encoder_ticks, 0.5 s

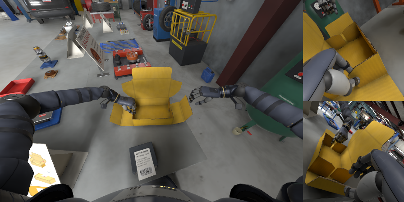R joints 56 66 -67 87 144 -57 -87, 521 -257 952, 12 46 -88, 17 86 47, 26, tips 15 24 124, 21 66 126, 4 65 125, -13 66 122, -28 68 109. L joints 79 41 -109 78 -31 48 97, 512 122 849, -14 -25 -96, -5 97 -24, 0, tips 16 -43 122, 16 -53 125, 7 -45 63, -10 -43 56, -22 -41 51. Torso joints 705. Base. Head 0 49. Camera 125 -1 1414, 66 0 -75, 0 -100 0
2690,2799,1280,3032,3684,1396,1062,26,15,24,124,21,66,126,4,65,125,-13,66,122,-28,68,109,2950,2520,806,2938,1691,2599,3147,0,16,-43,122,16,-53,125,7,-45,63,-10,-43,56,-22,-41,51,705,0,0,2048,2048,2606

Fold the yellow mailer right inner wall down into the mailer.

2572,2843,1351,3032,3807,1439,964,7,16,41,121,21,57,124,4,59,124,-13,62,122,-28,64,109,2940,2509,802,2918,1692,2606,3145,0,22,-79,100,26,-11,96,7,-45,63,-10,-43,56,-22,-41,51,705,0,0,2048,2048,2606
